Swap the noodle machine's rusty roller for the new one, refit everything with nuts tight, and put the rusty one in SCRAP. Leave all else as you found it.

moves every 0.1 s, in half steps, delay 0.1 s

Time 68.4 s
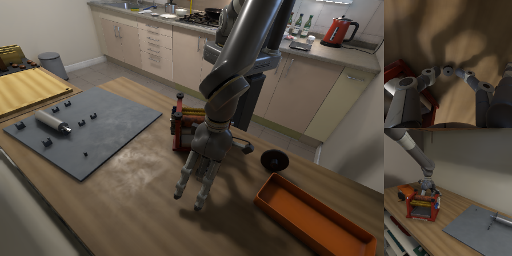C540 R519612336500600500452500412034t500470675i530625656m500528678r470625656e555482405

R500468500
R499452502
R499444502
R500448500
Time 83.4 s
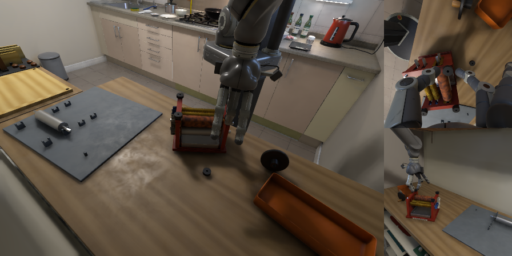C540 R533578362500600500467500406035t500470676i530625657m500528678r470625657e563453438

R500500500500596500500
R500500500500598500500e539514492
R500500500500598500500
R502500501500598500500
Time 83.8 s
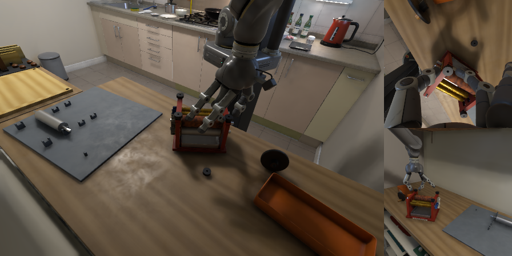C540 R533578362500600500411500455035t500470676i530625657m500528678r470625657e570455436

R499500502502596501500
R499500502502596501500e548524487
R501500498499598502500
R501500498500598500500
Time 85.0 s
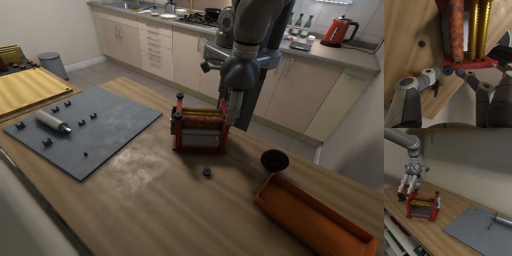C540 R534578362500600500523500597035t500470676i530625657m500528678r470625657e601478427

R500500500500540500500
R499502502500520500500
hold
hold
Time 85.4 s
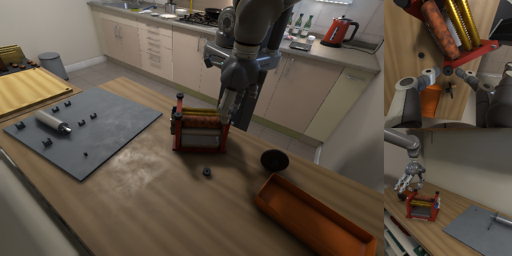C540 R534578362500600500555501584035t500470676i530625657m500528678r470625657e606484425

hold
Rt500509500m500492501
Rt500512500m500489501
Rt500505500m500496500
Rt500508497i500497503m500489496r500497503
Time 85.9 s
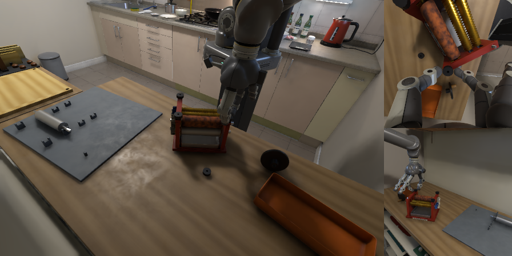C540 R534578362500600500554500584024t500475676i530625657m500523679r470625657e606484425

Rt500518492i500493506m500473487r500493506
Rt500528487i500493506m500460478r500493506
R500498500t500528486i500492506m500459477r500492506
Rt500528487i500492506m500459478r500492506
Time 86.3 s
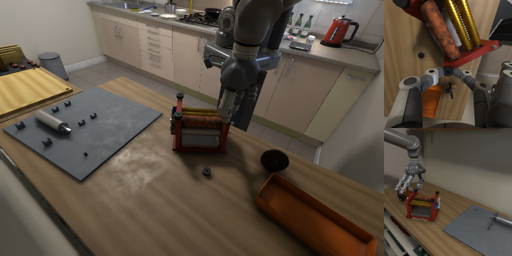C540 R533578362500600500554500584019t500478675i530620661m500520677r470619661e606484425

Ri500492506r500492506
Ri500492505r500492505
Ri500492505r500492505
Ri500492505r500492505
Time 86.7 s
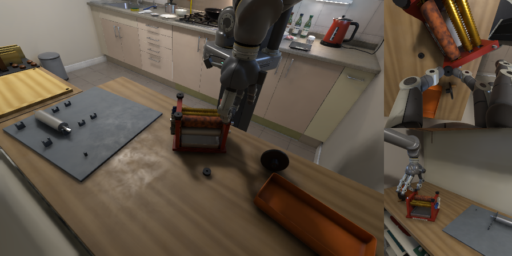C540 R533578362500600500554500584018t500479675i530611668m500520677r470610668e606484425

Ri500492505r500492505
R499496502i500493504r500492504
R499494502
hold
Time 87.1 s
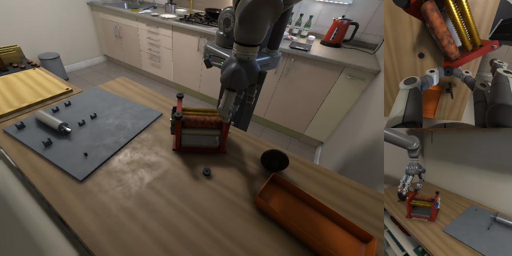C540 R533578362500600500554500584018t500479675i530601674m500520677r470601674e606484425

Ri500498501r500496501
hold
Ri500508495r500509495
Ri500516490r500517491
Ri500516490r500517490
Ri500516489r500516489
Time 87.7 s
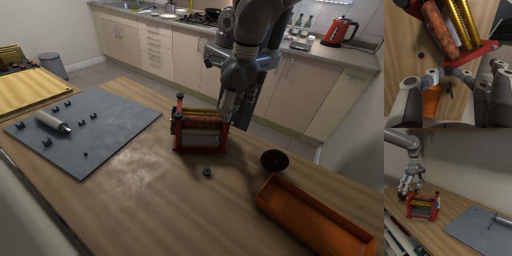C540 R533578362500600500554500584018t500479675i530605671m500520677r470603672e606484425

Ri500515488r500514489
Rr500510492
Rr500506495
Rr500503498
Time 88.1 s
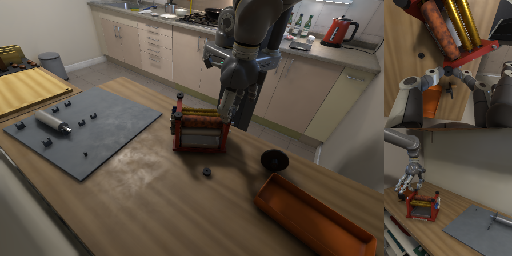C540 R533578362500600500554500584018t500479675i530624658m500520677r470621659e606484425

hold
hold
R499496502500484500500
R499496502501464498500
R499494502501440498500
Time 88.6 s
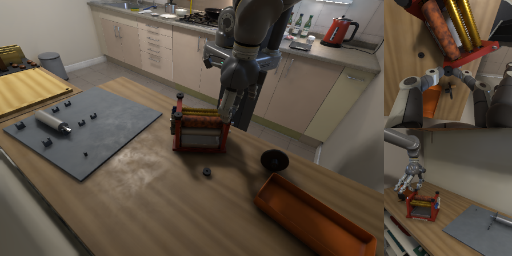C540 R533578362500600500550500587018t500479675i530626656m500520677r470624657e605483425

R501494503500420500500
R501494503500408500500
R499496502500400500500
R499496502500398500500
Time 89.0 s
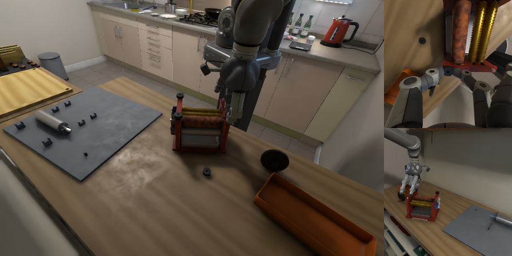C540 R533578362500600500494500600018t500479675i530626656m500520677r470624657e597473428

R499494502500398500500
R499496502500398500500e452462518
R499496502500398500500
R499494502500398500500
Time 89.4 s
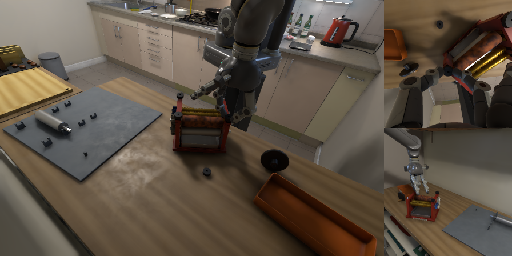C540 R534578362500600500424500565018t500479675i530626656m500520677r470624657e585463432

R499494502498398499500
R499496502498398499500
R499496502500398500500e462482511
R499494502500398500500
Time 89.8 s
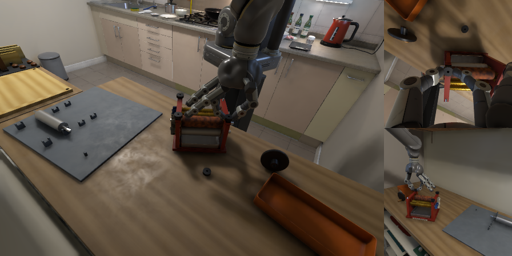C540 R534578362500600500400500491018t500479675i530626656m500520677r470624657e574457436

R499494502500398500500
R499496502500398500500
R500496500500398500500e470490508
R500494500500398500500
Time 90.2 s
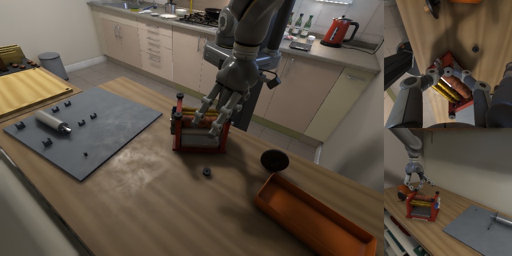C540 R534578362500600500437500422018t500479675i530626656m500520677r470624657e566453437

R500496500500398500500
R500496500500398500500
R500494500500398500500e478494505
R500494500501396498500
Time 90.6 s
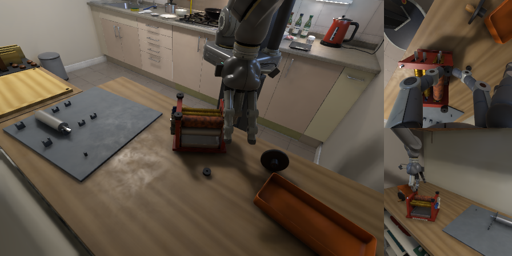C540 R534578362499600500512500401017t500479675i530626656m500520677r470624657e559452439

R500496500501398498500
R500496500498398499500
R500494500498398499500e481496507
R500496500500398500500
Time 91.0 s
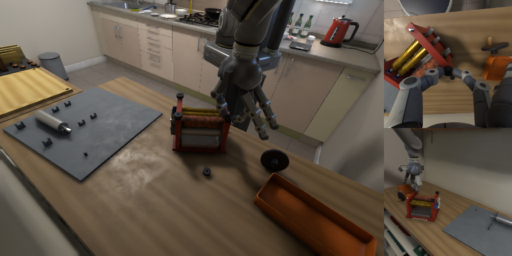C540 R533578362500600500580500440017t500479675i530626656m500520677r470624657e553451440

R500496500500398500500
R500494500500404500500
R500496500500412500500
R500496500500434500500
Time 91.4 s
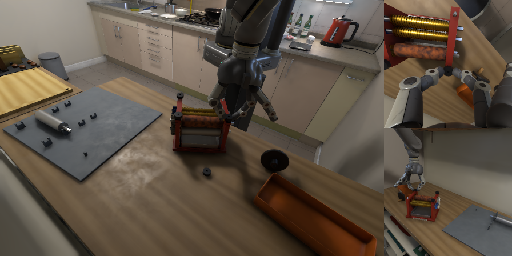C540 R533578362500600500599500514017t500479675i530626656m500520677r470624657e549450441

R500496500500456500500
R502496501500478500500
hold
hold
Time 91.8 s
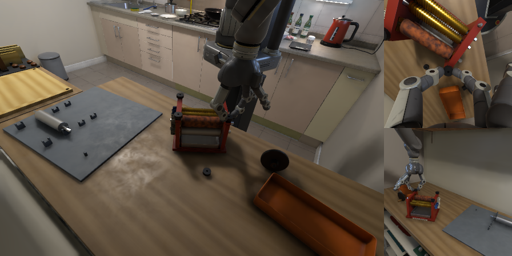C540 R533578362500600500587500549017t500479675i530626656m500520677r470624657e547450441

Rt500521491m500468485r500502499
Rt500507497m500489496r500501500
Rt500499500m500501500r500499500
Rt500498500m500502500
R499496502t500497500m500503500
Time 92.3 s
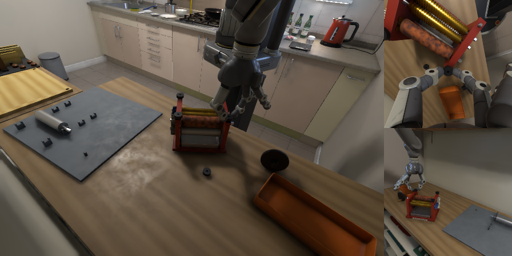C540 R534578362500600500587500549020t500477675i530626656m500521678r470625657e547450441

R499498502t500497500m500503500r500501499
Rt500494500i500499501m500505500r500502498
Rt500495500
Rm500503500
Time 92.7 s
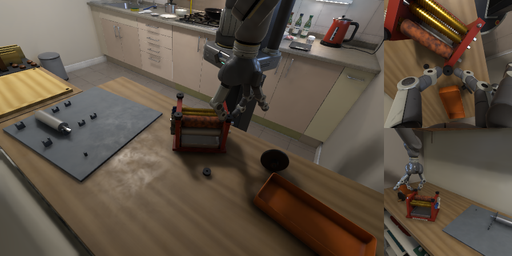C540 R534577362500600500587500549028t500474676i530626656m500525678r470618662e547450441

Rr500503497
R500500500500502500500
R500500500500514500500e510500498
R500498500500532500500r500506495
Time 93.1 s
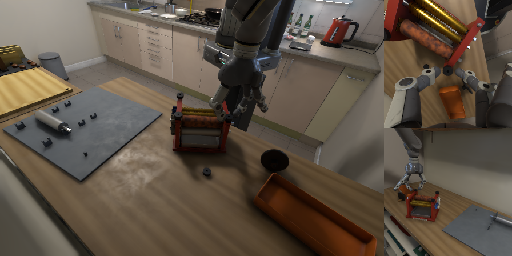C540 R533577362500600500588500547034t500470676i530625656m500528678r470615665e547450441

R502498501500554500500
R499498502500574500500
R500500500500588500500r500505496
R500500500500596500500r500505496
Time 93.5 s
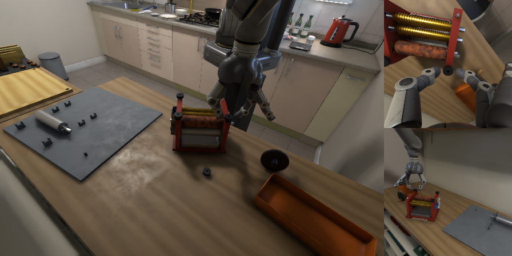C540 R533577362500600500600500501034t500470676i530625656m500528678r470619662e549450441

R500500500500598500500r500505496e524504496
R499500502500598500500r500504496
R500500500500596500500
R500500500500596500500
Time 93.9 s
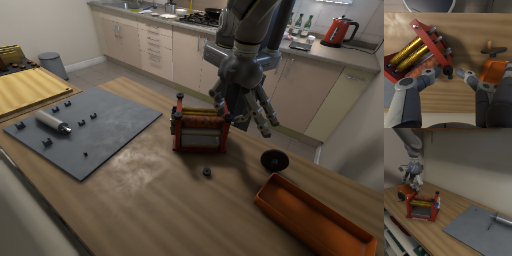C540 R533577362500600500573500432034t500470676i530625656m500528678r470623658e554451440

R500500500500598500500e526504496
R499500502500598500500
R502498501500598500500
R500500500500598500500
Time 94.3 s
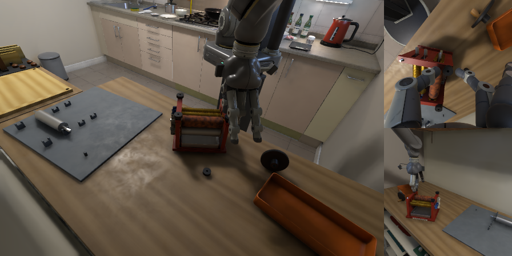C540 R534577362500600500505500400034t500470676i530625656m500528678r470624657e559452439

R500500500500598500500e532506493
R500500500500596500500
R502500501500596500500
R499500502500598500500
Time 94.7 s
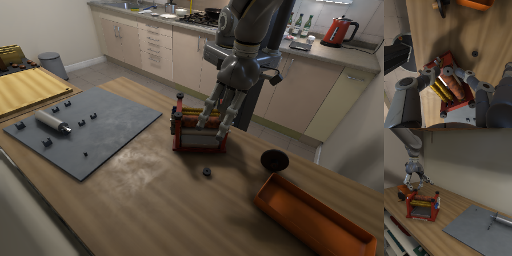C540 R534577362500600500435500424034t500470676i530625656m500528678r470625657e565453438

R499500502500598500500e538514493
R500500500500598500500
R500500500500596500500
R498500499502596501500
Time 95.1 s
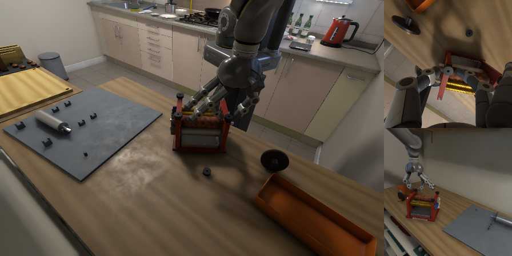C540 R534577362500600500400500491034t500470676i530625656m500528678r470625657e573456436

R500500500502598501500e548524487
R502500501499598502500
R502500501499596502500
R499500502500596500500e551536484
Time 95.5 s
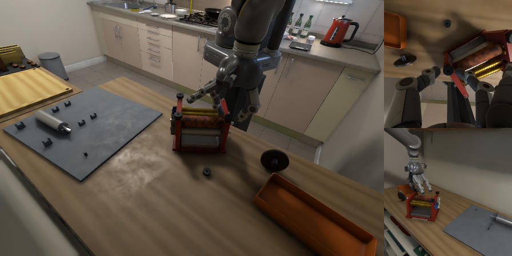C540 R534577362500600500422500562034t500470676i530625656m500528678r470625657e583461434

R498500499500598500500
R500502500500598500500
R500500500500596500500
R499500502500596500500
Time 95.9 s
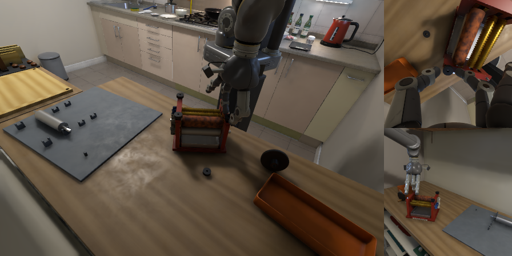C540 R534577362500600500487500599034t500470676i530625656m500528678r470625657e594470430

R500502500500590500500
R500502500500580500500
R498502499500560500500
R499502502500540500500
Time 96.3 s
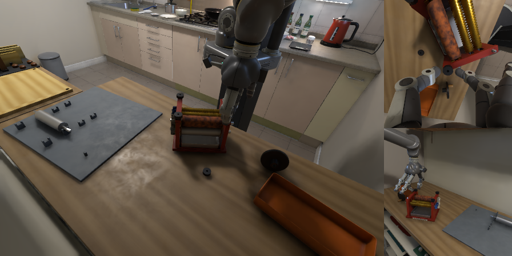C540 R534577362500600500551500586034t500470676i530625656m500528678r470625657e604481426

R499500502500520500500
hold
R500500500501500498500
hold
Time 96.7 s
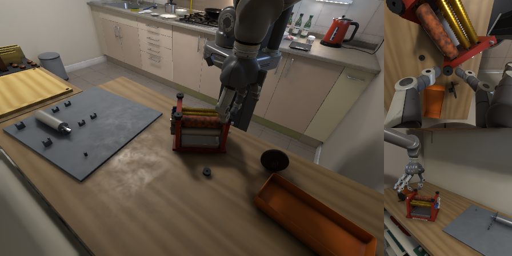C540 R534577362500600500562500579034t500470676i530625656m500528678r470625657e606484425

hold
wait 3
R497502501
hold
hold
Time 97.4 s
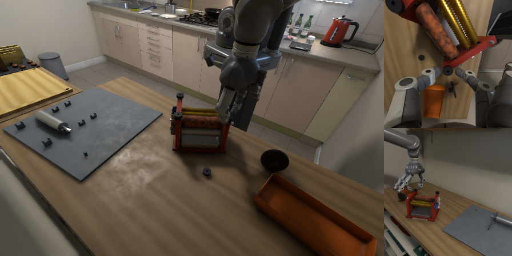C540 R533578362500600500562500579034t500470676i530625656m500528678r470625657e605484425

hold
Rt500508500m500492500
Rt500511500m500488500
Rt500502500m500499500
Rt500507498i500497503m500488496r500497503
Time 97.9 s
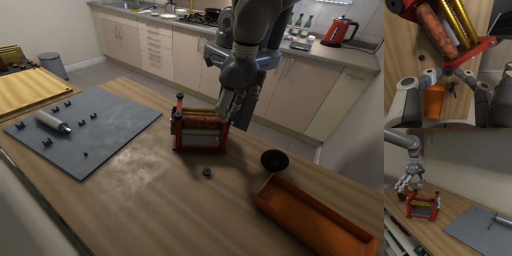C540 R533578362500600500562500579024t500475676i530625656m500522678r470625657e605484425

Rt500517493i500494506m500473487r500494505
Rt500527488i500493506m500460479r500493506
Rt500527488i500492506m500460478r500492506
Rt500527488i500492506m500460478r500492506
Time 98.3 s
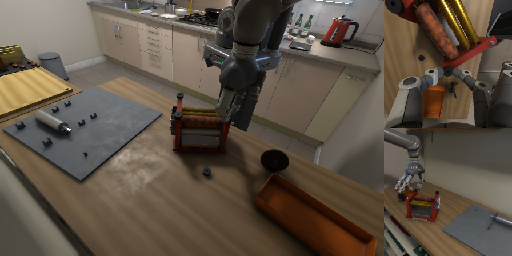C540 R533578362500600500562500579017t500478675i530620661m500519677r470620661e605484425

Ri500492506r500492506
Ri500492505r500492505
Ri500492505r500492505
Ri500514489r500515488
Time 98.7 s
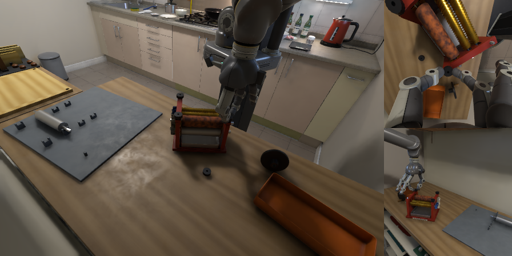C540 R533578362500600500562500579017t500479675i530611668m500519677r470610668e605484425

Ri500515488r500515489
Ri500515488r500515489
Ri500507493r500507494
hold
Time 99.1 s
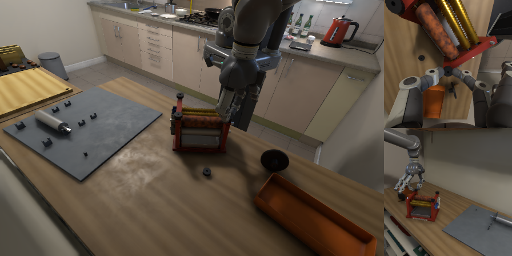C540 R533578362500600500562500579017t500479675i530622659m500519677r470622659e605484425

hold
Ri500501500
hold
hold
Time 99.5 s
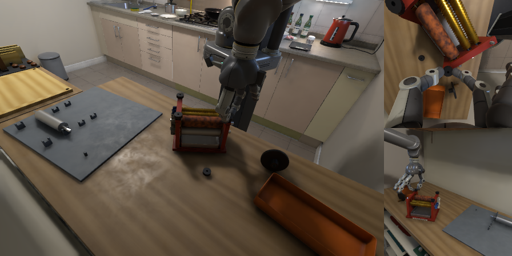C540 R533578362500600500562500579017t500479675i530626655m500519677r470626656e605484425

hold
R502498501500484500500
R502498501500464500500
R500498500500440500500
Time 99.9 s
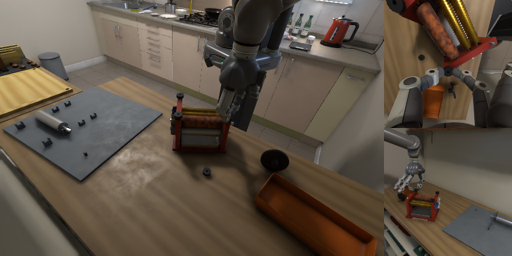C540 R533578362500600500558500582017t500479675i530626656m500519677r470626656e605483425

R500500500500418500500
R502498501500406500500
R502498501500400500500
R502500501500398500500
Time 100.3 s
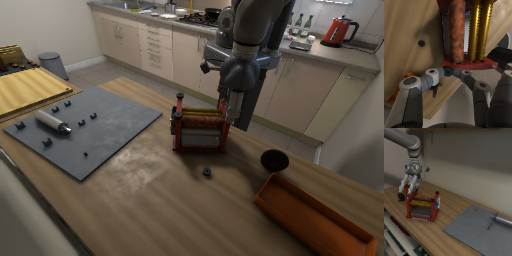C540 R533578362500600500503500600017t500479675i530626656m500519677r470626656e598473428

R502498501500398500500
R502498501500398500500e451462515
R501500503500396500500
R501500503500396500500
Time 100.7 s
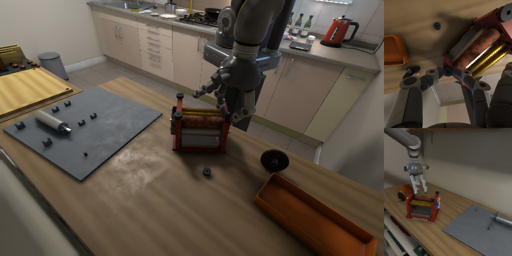C540 R533578362500600500431500572017t500479675i530626656m500519677r470626656e586463432

R499498502500398500500
R499498502500398500500
R499500502500398500500e460484510
R499498502500398500500
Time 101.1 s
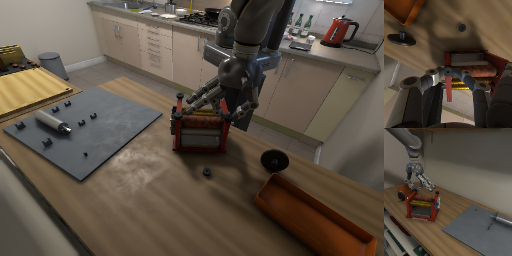C540 R534578362500600500400500500017t500479675i530626656m500519677r470626656e575457435

R499498502500398500500
R499500502500398500500
R499498502500398500500
R499498502500398500500e473492505
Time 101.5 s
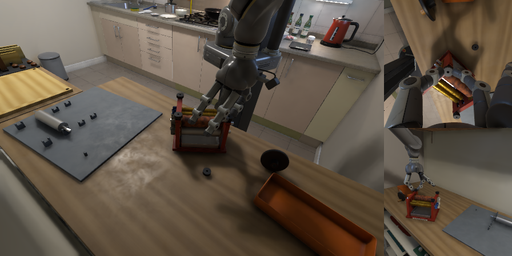C540 R534578362500600500431500428017t500479675i530626656m500519677r470626656e566454437

R499500502500398500500
R499498502500398500500
R498498499500398500500
R498500499500396500500
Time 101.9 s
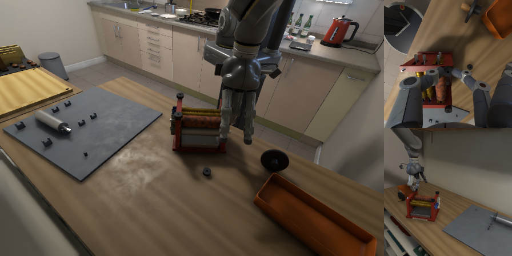C540 R534578362500600500504500400017t500479675i530626656m500519677r470626656e560452439

R500498500500396500500e480496506
R498498499498398499500
R498500499498398499500
R500498500500398500500
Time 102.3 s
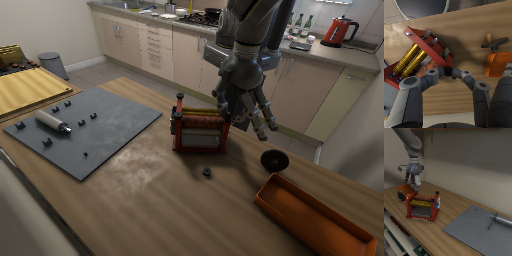C540 R534578362500600500575500434017t500479675i530626656m500519677r470626656e554451440

R500498500500400500500e484498501
R500500500500404500500
R501498498500412500500
R501498498500434500500
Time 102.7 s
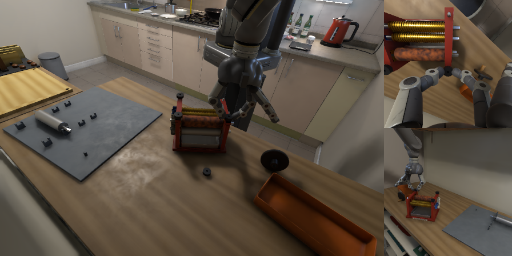C540 R533578362500600500600500505017t500479675i530626656m500519677r470626656e550450441

R500500500500456500500
R500498500500478500500
R500498500501494498500
hold
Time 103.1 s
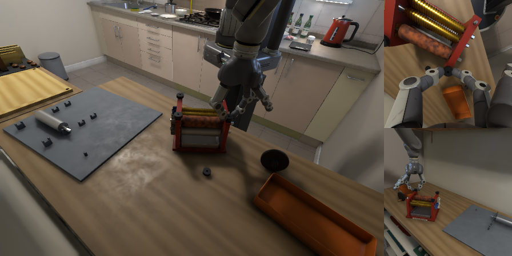C540 R533578362499600500591501541017t500479675i530626656m500519677r470626656e547450441

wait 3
R501498498
hold
hold
Rt500514495m500478491
Rt500501500m500499500
Rt500498500m500501500
Rt500497500m500502500
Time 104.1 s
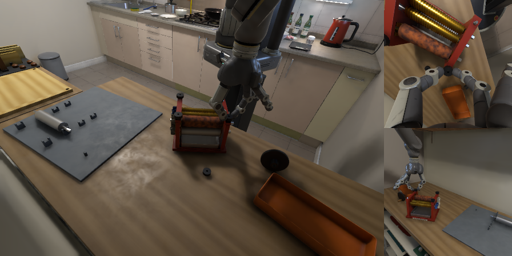C540 R533577362500600501591500541019t500478675i530626656m500521678r470626656e547450441

Rt500497499m500503499
Rt500494500m500505500
Ri500499501m500505500r500499501
hold
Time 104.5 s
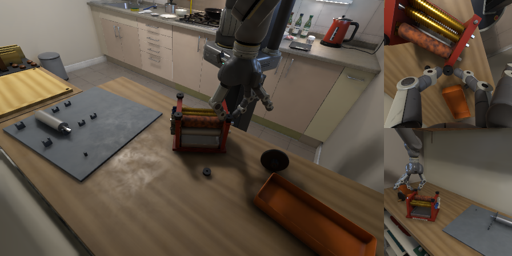C540 R534577362500600500591500541028t500474675i530626656m500525678r470626656e547450441

Rt500497501
Rm500501500
R502500501500508500500
R502500501500524500500
R500498500500544500500
